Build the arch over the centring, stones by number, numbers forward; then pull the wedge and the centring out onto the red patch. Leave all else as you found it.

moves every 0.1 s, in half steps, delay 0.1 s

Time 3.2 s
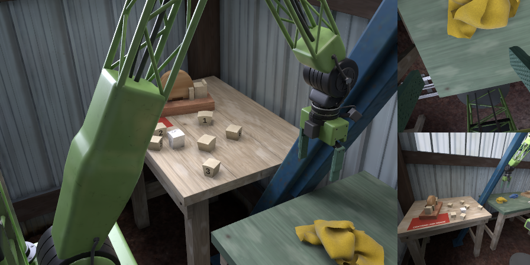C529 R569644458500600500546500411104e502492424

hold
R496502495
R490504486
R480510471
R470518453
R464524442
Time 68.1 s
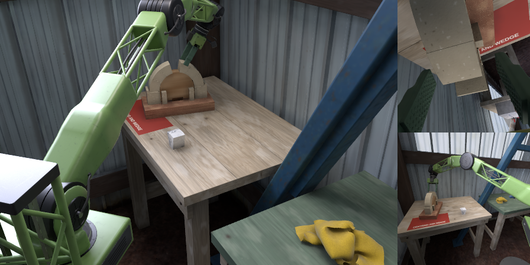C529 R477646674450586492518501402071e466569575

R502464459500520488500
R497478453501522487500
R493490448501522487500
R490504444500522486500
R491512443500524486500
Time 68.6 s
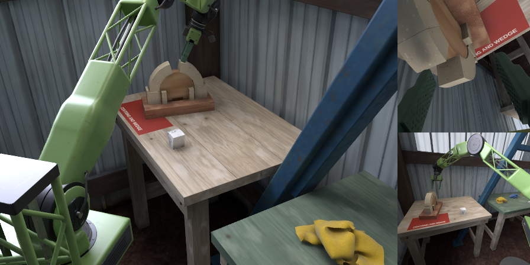C529 R476641662460591501497500400071e460544560

R489520439499526483500
R490524433497528482500
R488532429494532480500
R491538421492536479507
R491544414492540476500
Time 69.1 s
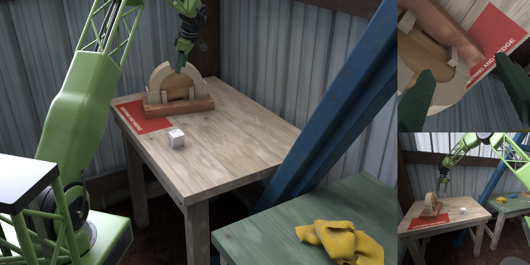C529 R473649643477597507469500405071e452526547

R490548406490542475500
R491554402485544474500
R490558399483544475500
R493562399482544477500
R494564397479544477500
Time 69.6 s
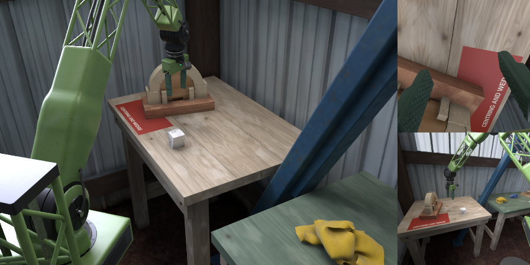C529 R470664617501600499434500425078e444518541

R494568397477542481500
R495570400477540483500
R499568412482532487500
R501564427486522491500
R500552451492514495500
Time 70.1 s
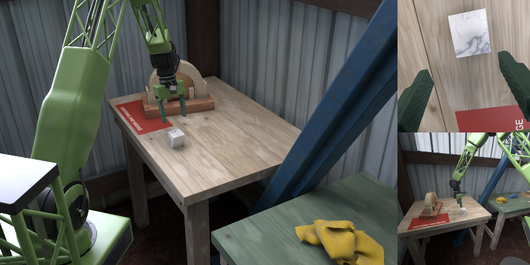C529 R469682592511598481414500450078e444522546

R502536471
R501518487
R500508496
hold
hold
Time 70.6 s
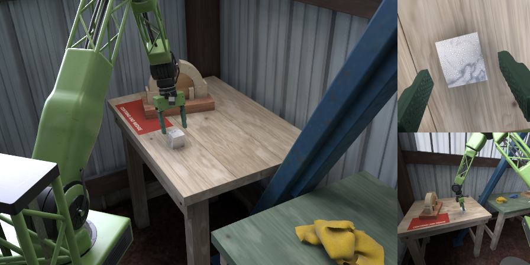C529 R469687588512597479412500452078e445525548

R503510499
R505520496497500501500
R506534494
R505542492500502500494
R505544489
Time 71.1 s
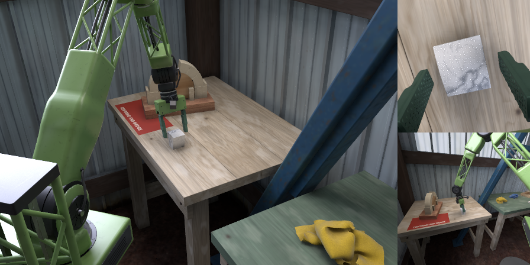C529 R470694587511597478412500452077e447529551

R505540492500500500489
R503528495
R502520497500500500473
hold
hold
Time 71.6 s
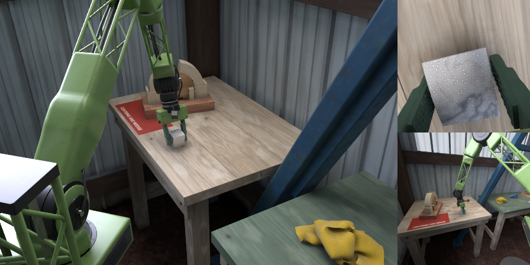C529 R471701585511597478412500453050e449533555

hold
hold
R500490500
R499480502500498500500
R501466510500494500500
R502452523498490499500
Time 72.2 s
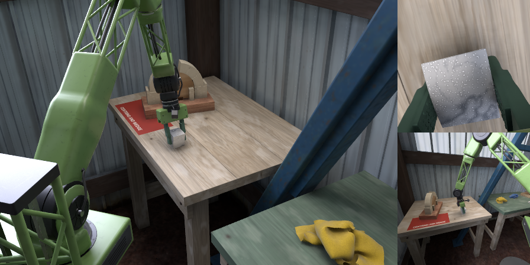C529 R471698586512597478412500452050e448531553

R507442542498480499500
R508434562497470498500
R511428580497462498500
R511424592497456498500
R512420597499450497500
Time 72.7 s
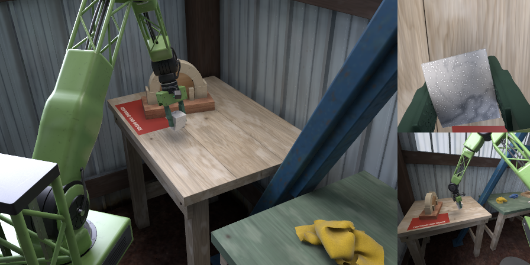C529 R473681601518596480428499431050e442526550

R509420598499448497500
R507418597501448498500
R505416598501446498500
R501416595502446501500
R499416596502448501500
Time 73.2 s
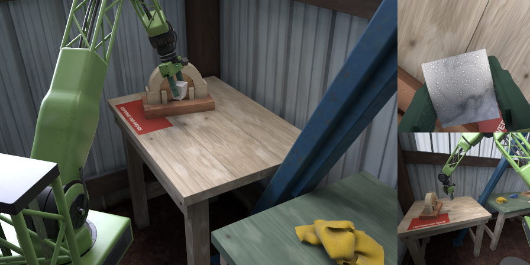C529 R475659627527596490469499405050e437523548

R495420598501450503500
R489426600501452503500
R485440602501456503500
R481456601502462504500
R480484596502474504500
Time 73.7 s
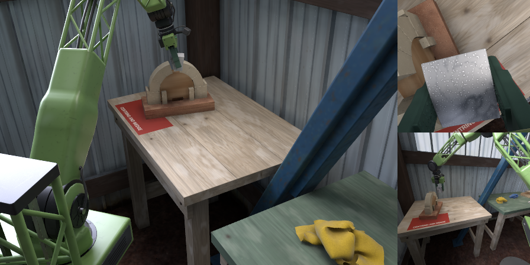C529 R473641654525597502512499401050e434527553

R481510587501484503500
R483532572500492500500
R488544554
R491540532
R495530518
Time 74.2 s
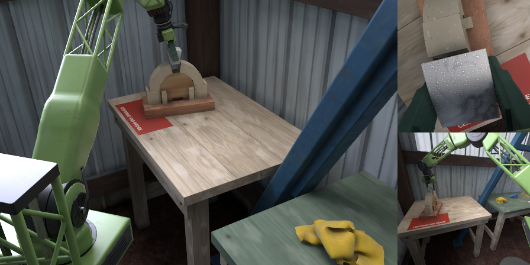C529 R469646673524597505523500403050e433541566

R498514506
R499502502
hold
hold
R501504498500498500500
R501510498
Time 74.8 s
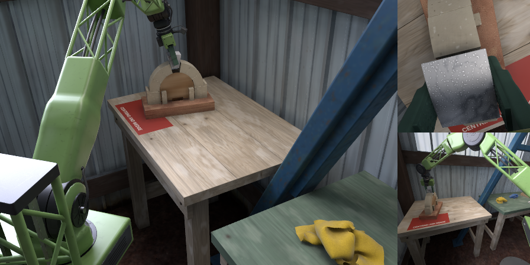C529 R468650675524597505523500403050e433543567

R501516498499500502500
R498518499
R498516499
R498512499
R498508499
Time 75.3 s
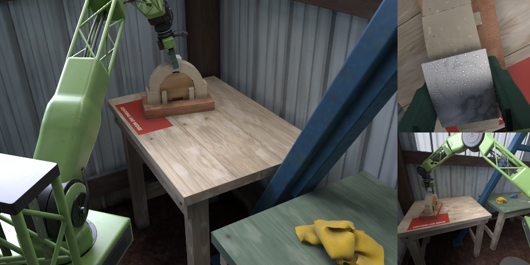C529 R469654675523597505523500403050e434545568

R498506499
hold
hold
R498504499501500503521
R498500499
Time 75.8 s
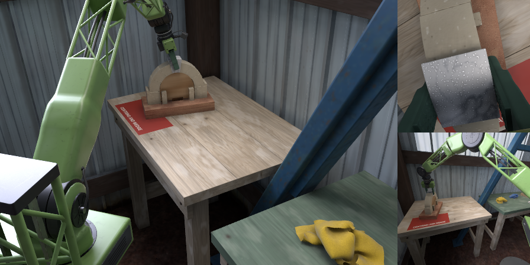C529 R469655675523597506523500403052e434545568

R498488499
R498474499
R498456499
R498440499498502499500
R502426497499514497500
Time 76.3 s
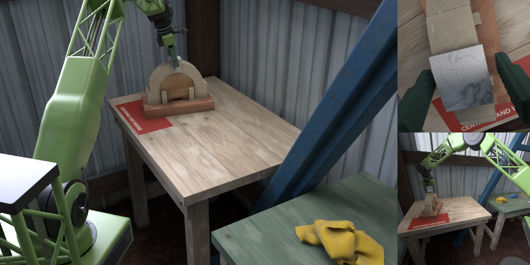C529 R468646675523597505523500403071e433542566

R507426493502528494500
R513440482499544490500
R519458477499556487500
R524474473499558487500
R528482470499552490500
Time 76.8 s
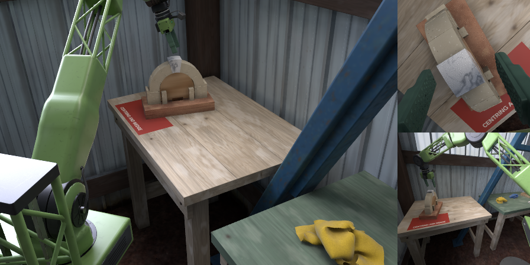C529 R472632670531595494482500402071e432539565

R525488475498538492500
R521492485499524494500
R511496493
R505498496
hold
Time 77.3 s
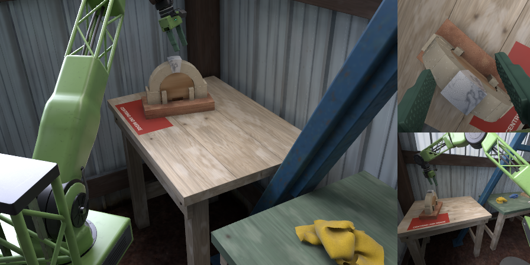C529 R477630666533593487463500407071e434540565

hold
B500501500
B506506503
B516516507
B527528512
B535536516
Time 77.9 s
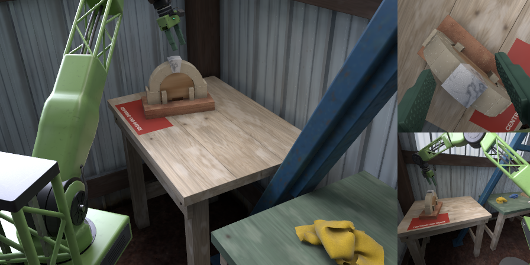C529 R471630672533594488464500407071e427540573

B540539518
B540538518
B537534516
B529527513
B519517508
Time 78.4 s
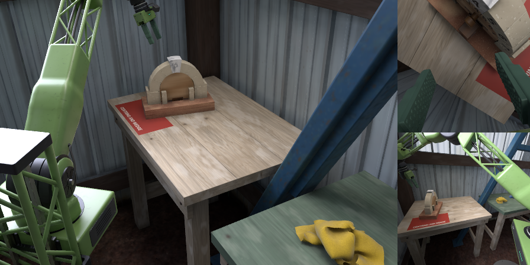C529 R441630701534593490470500405071e405540599

hold
hold
hold
hold
hold
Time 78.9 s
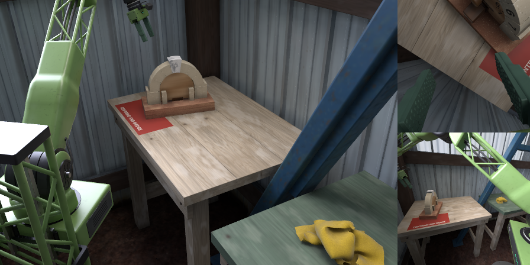C529 R437630705534593490471500404071e404540601

hold
hold
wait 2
R506508499500502500500
R512520496498508499500
R523538491498518496500
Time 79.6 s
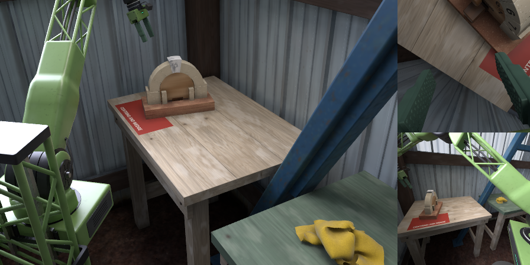C529 R438631705534593489470500405071e404541602

R530554486499528494500
R539572480497542493500
R547586475494554491487
R553600472490562489500
R552602469490566489500
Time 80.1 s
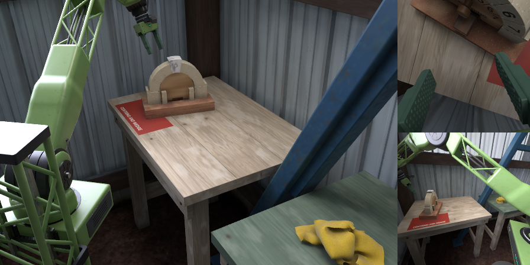C529 R448649700533591473437500422068e412555611

R553602472489568491500
R552598474488564493500
R544588476489554495500
R535574477492540497500
R526552481495526497500
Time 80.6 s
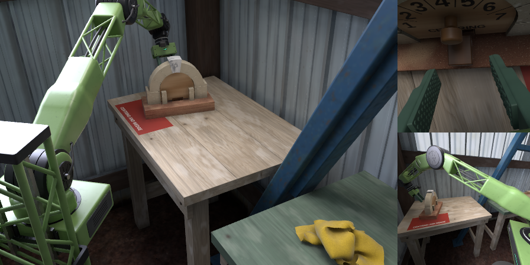C529 R461674693517585450405500468058e426579620

R516536486498514499500
R504514493500506500500
hold
hold
R500500500
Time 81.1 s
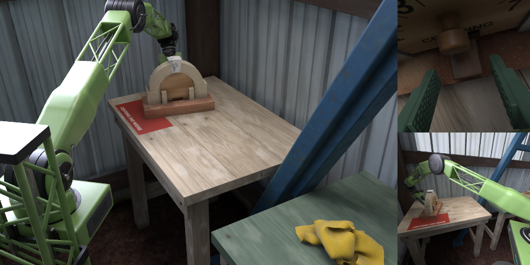C529 R464681690512584447403500477058e429582621

R500502500
R500508496
R502514489
R505524482
R504532479500500500497
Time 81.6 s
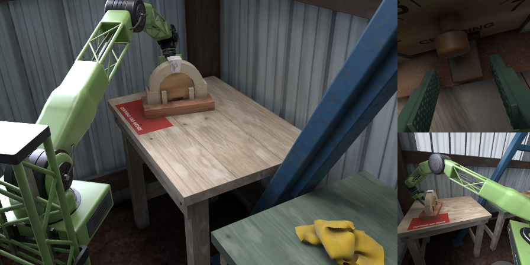C529 R464684688513584447403500477058e430581621

R504534479
R505530482
R504522486
R503514492
R500506496
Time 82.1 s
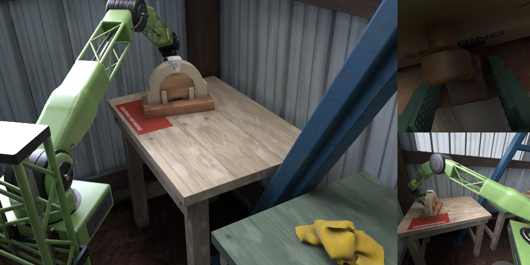C529 R465691684513584447403500477055e431581620

hold
hold
R500500500500500500473
hold
hold
hold
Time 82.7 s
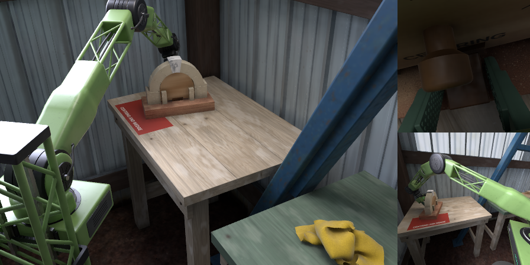C529 R465691683513584447403500477040e431581620

hold
R500498504
R496498510
R495500516
R495500518
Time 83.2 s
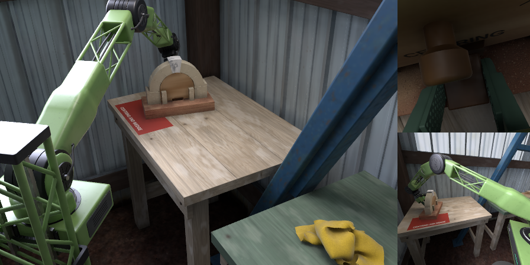C529 R465691685513584447403500477039e430582621

R496498521
R494498520
R494498525
R493500526
R492500531
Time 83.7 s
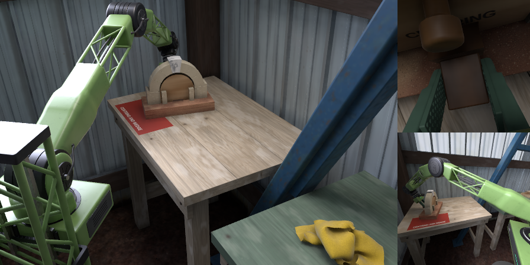C529 R463691691513584447403500477039e429589624

R492496535
R492492540
R490488539
R491486532
R492486524
